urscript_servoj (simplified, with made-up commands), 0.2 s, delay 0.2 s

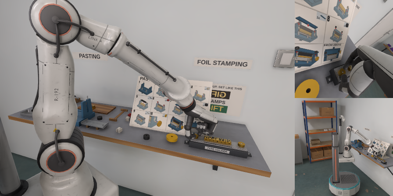R joints 30 0 125 -10 19 1, 535 -257 42, 3 -2 -100, 85 -53 4, 7, tips 19 46 154, 25 85 155, 9 64 89, -14 61 79, -31 60 72. Torso joints 355. Base. Camera -118 -447 452, 76 56 -33, 60 -80 2
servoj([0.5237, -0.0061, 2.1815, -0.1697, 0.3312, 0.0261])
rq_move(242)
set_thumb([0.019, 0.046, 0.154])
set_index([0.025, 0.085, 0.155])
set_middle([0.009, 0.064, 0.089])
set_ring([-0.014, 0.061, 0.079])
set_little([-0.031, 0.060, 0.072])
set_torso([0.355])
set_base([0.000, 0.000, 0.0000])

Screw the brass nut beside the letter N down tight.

servoj([0.5194, -0.0092, 2.1870, -0.2027, 0.3255, 0.0765])
rq_move(255)
set_thumb([0.029, 0.063, 0.147])
set_index([0.027, 0.073, 0.150])
set_ring([-0.015, 0.061, 0.079])
set_little([-0.030, 0.059, 0.073])
